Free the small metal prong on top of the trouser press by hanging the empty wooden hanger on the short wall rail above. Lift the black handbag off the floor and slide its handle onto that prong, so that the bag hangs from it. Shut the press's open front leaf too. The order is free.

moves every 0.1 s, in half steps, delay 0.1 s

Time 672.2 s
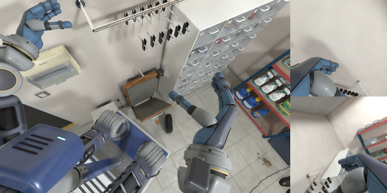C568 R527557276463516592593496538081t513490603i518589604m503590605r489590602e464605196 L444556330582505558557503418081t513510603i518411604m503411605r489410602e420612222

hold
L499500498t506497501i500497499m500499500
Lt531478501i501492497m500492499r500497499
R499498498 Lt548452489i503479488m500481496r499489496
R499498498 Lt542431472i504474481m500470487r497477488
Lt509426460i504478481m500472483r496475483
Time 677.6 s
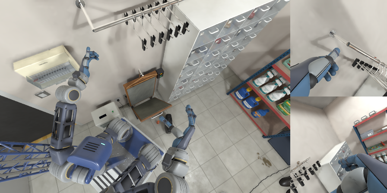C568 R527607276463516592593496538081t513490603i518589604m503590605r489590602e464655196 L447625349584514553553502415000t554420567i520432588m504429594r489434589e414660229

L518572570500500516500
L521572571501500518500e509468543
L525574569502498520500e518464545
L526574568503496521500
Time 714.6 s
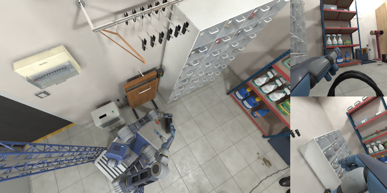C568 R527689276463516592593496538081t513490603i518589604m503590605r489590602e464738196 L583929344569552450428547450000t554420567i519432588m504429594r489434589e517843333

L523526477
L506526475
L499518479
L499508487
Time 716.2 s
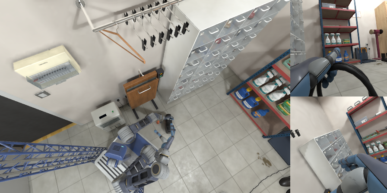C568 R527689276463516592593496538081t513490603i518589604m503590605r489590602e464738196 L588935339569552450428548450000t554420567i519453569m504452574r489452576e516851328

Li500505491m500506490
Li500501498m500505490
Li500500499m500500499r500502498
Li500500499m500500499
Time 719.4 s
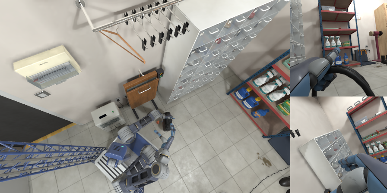C568 R527689276463516592593496538081t513490603i518589604m503590605r489590602e464738196 L587920338569553450427548451000t555420567i519463554m504459551r490461554e523833332

L492448526498486501500i500499496m500499497r500500497e512452512
L488426535499480498500m500499497
L482410541499474498500m500499497r500500497
L475404545497470499500m500499497
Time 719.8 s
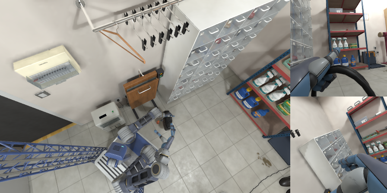C568 R527689276463516592593496538081t513490603i518589604m503590605r489590602e464738196 L586908345575550458435548441000t555420567i518464553m504460550r490461551e524824335

L470402543498468501500i501499496m500499497r499499497
L465400539498466501500m500499497
L459400536498466501500m500499497e486404511
L455402534498466501500m500499497r500499497e481406507
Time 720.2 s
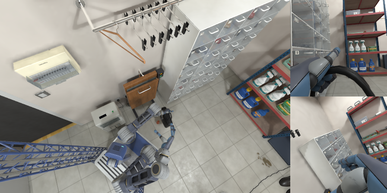C568 R527689276463516592593496538081t513490603i518589604m503590605r489590602e464738196 L579888354584549477452548426000t555420567i518464552m504461548r489461549e522802340

L452404533498464501500m500499497e478408502
L450404534498462501500m500499497e475408496
L449404532498464501500m500499497r500499497
L448404531498464501500i501499496
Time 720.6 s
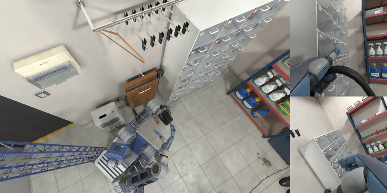C568 R527689276463516592593496538081t513490603i518589604m503590605r489590602e464738196 L569868362588548500474547416000t555420567i519465552m504461547r490462548e517782341

L449404528497464499500m500499497
L449404528496462500500r500499497
L447404529496462500500
L449404528497464499500
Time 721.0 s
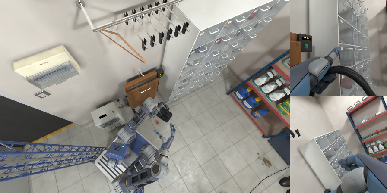C568 R527689276463516592593496538081t513490603i518589604m503590605r489590602e464738196 L557848369585547523499546411000t555420567i519465552m504462546r490462546e509762338

L447406529497464499500r500499497
L446406527496462500500m500498498
L445404525496462500500
L447404524496464498500
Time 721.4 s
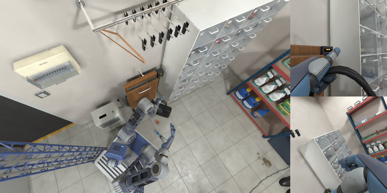C568 R527689277463516592593496538081t513490603i518589604m503590605r489590602e464738196 L546828376576547545524545414000t555420567i519466552m504462545r490463545e500744329

L447406524496464498500r500499497
L445406525495462499500
L444406524495462499500
L443406525496464498500
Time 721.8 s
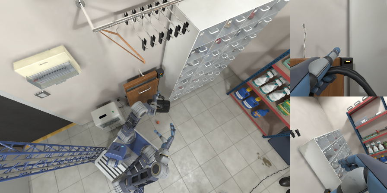C568 R527689277463516592593496538081t513490603i518589604m503590605r489590602e464738196 L534809382562546563547543423000t555420567i519466551m504462545r490463544e488729315

L443406525496464498500
L443406525495466499500r499499497
L442406523495468499500
L440406524496468498500
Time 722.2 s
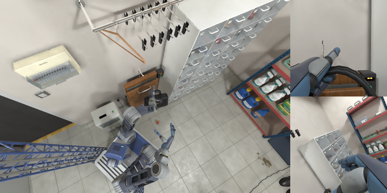C568 R527689276463516592593496538081t513490603i518589604m503590605r489590602e464738196 L521790388545547576566541437000t555420567i519466551m504462545r490464543e476721303

L441408526496470498500
L441408526496474498500
L443410525496476498500
L446418523497480499500
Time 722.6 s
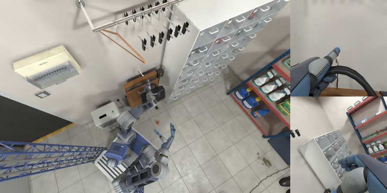C568 R527689276463516592593496538081t513490603i518589604m503590605r489590602e464738196 L508771394528547584578539451000t555420567i519467551m504462545r489464543e467717294

L455432518497486499500
L466450513497490499500r500499497
L481470507497492499500
hold
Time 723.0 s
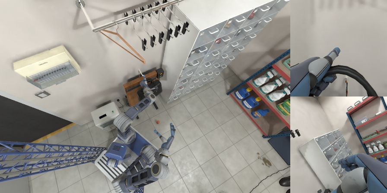C568 R527689276463516592593496538081t513490603i518589604m503590605r489590602e464738196 L499758398520548586582539459000t555420567i519467552m504462545r489464542e462716289

hold
L499496498498500497500
L498496497497500495500r500498498
hold
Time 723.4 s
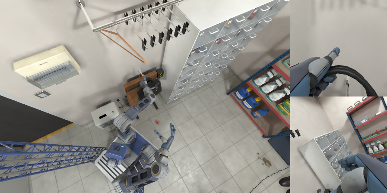C568 R527689276463516592593496538081t513490603i518589604m503590605r489590602e464738196 L498758398519548586583539460000t555420567i519467552m504462544r489464542e462716289

hold
L493504511494504497500
L486510527490508494500r500499497
L479516538489510493500
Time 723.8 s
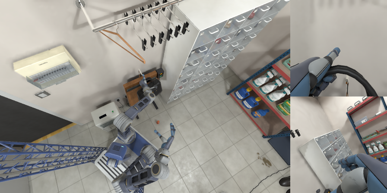C568 R527689276463516592593496538081t513490603i518589604m503590605r489590602e464738196 L498759400521550584583537457000t555420567i519467552m504462544r489464541e462716289

L473520544490512494500
L472522547490514494500
L474520546487514494500
L474518546487510494500
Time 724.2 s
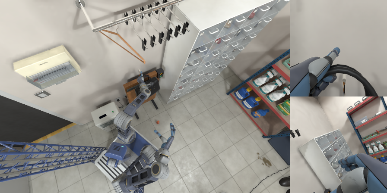C568 R527689276463516592593496538081t513490603i518589604m503590605r489590602e464738196 L493764409530554578580531448000t554419567i519467552m504463544r490464540e462716293

L474516543489508493500
L476512542489506493500
L477510539490504494500
L480516533491502496500
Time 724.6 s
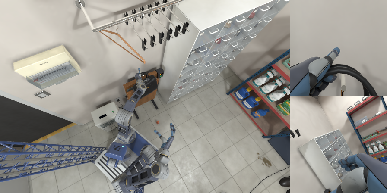C568 R527689276463516592593496538081t513490603i518589604m503590605r489590602e464738196 L488768419537559572578523441000t554419567i519466552m504463543r490464540e463717298

L485520523492500495500
L491524512i500497496
L495528503
L499528498r500498499
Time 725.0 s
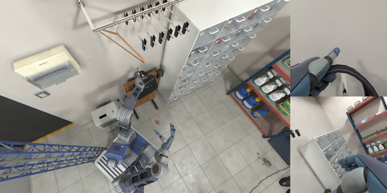C568 R527689276463516592593496538081t513490603i518589604m503590605r489590602e464738196 L485772423538561570578519440000t554419567i519465551m504463543r490465539e464718303

L501522497
hold
L499502498
hold
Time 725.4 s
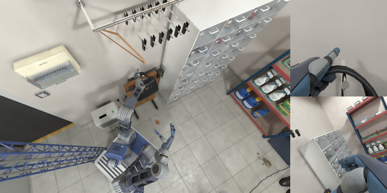C568 R527689276463516592593496538081t513490603i518589604m503590605r489590602e464738196 L485776423538561570578519440000t554419567i518465551m504463543r490465539e465719304

hold
L499502498503500501500i501499497m500498498r500499498
Li500499507m500502508r500503508
Li500489526m500496530r501499528
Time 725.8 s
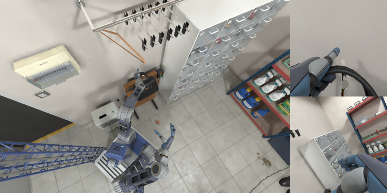C568 R527689276463516592593496538081t513490603i518589604m503590605r489590602e464738196 L485776423537561570578520441000t554419567i519465550m504463543r490465539e465719305

Lt500501500i500473535m500475547r500479545
Li501468529m500461542r499466541
Lm500468521
Lm500486505r499485506
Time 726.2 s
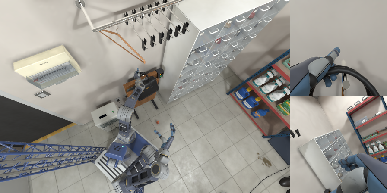C568 R527689276463516592593496538081t513490603i518589604m503590605r489590602e464738196 L485776423538561570578520441000t555420567i519439587m504438592r490444587e465719305

Lm500496501r499494501
L499500498
L489490497503498501500i500499500m500499500
L478478494505494504500t499499501
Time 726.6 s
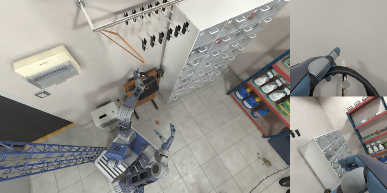C568 R527689276463516592593496538081t513490603i518589604m503590605r489590602e464738196 L485776423538561570578520441000t555420567i519433588m504430594r489434589e465719305

L473468490508492505500
L473462486508492505500t499499500
L485458474505492504500
L501452458
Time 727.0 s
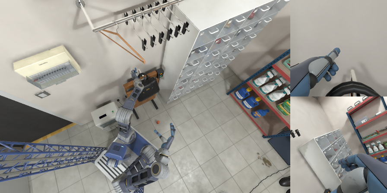C568 R527689276463516592593496538081t513490603i518589604m503590605r489590602e464738196 L479769421531559575581525447000t554419567i519432588m504430593r489434589e463718301

L516452444
L522454436
L532464425
L539474417
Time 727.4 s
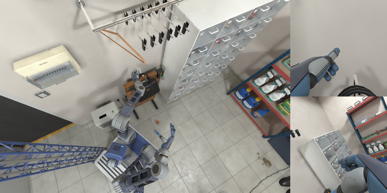C568 R527689276463516592593496538081t513490603i518589604m503590605r489590602e464738196 L483760409530558576581526448000t553419567i519432588m504430593r489434589e459716290

L539484417
L535490426
L527492444
L518494464
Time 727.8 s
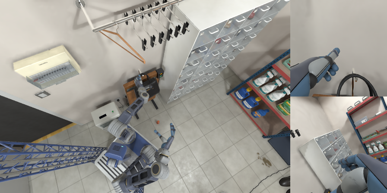C568 R527689276463516592593496538081t513490603i518589604m503590605r489590602e464738196 L492757392530558576581526448000t553419567i519432588m504430593r489434589e454715279

L509496481
hold
hold
hold
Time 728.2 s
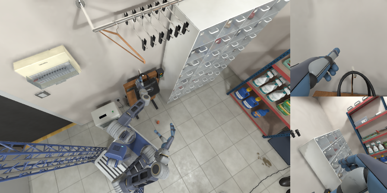C568 R527689276463516592593496538081t513490603i518589604m503590605r489590602e464738196 L493756389530558575581526448000t553419567i519432588m504430593r489434589e453715277

hold
hold
hold
hold
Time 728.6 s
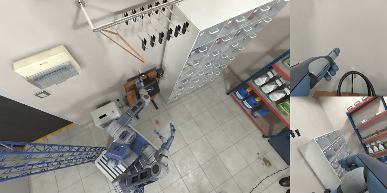C568 R527689276463516592593496538081t513490603i518589604m503590605r489590602e464738196 L493756389530558575581526448000t553419567i519432588m504430593r489434589e453715277

hold
hold
hold
hold
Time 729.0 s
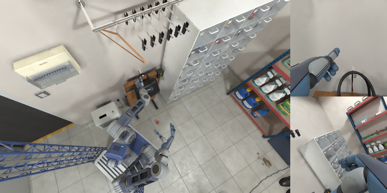C568 R527689276463516592593496538081t513490603i518589604m503590605r489590602e464738196 L493756389530558575581526448000t553419567i519432588m504430593r489434589e453715277

done
